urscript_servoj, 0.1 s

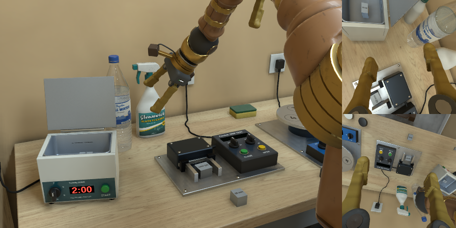R joints 150 -9 45 75 -16 -78 47, 429 44 1360, 0 0 -100, 0 100 0, 100. L joints 127 -11 0 83 -59 -32 -32, 633 265 1147, 45 48 -76, 89 -14 44, 85. Torso joints 576. Camera -228 579 1483, 85 -36 -39, -39 -92 0
servoj([2.6243, -0.1585, 0.7901, 1.3006, -0.2780, -1.3612, 0.8253]) # right
rq_move(0) # right
servoj([2.2124, -0.1889, 0.0010, 1.4503, -1.0290, -0.5568, -0.5655]) # left
rq_move(39) # left
set_torso([0.576])

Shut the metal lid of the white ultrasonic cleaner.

servoj([2.1732, -0.2586, -0.1650, 1.4003, -1.1374, -0.4987, -0.4648]) # left
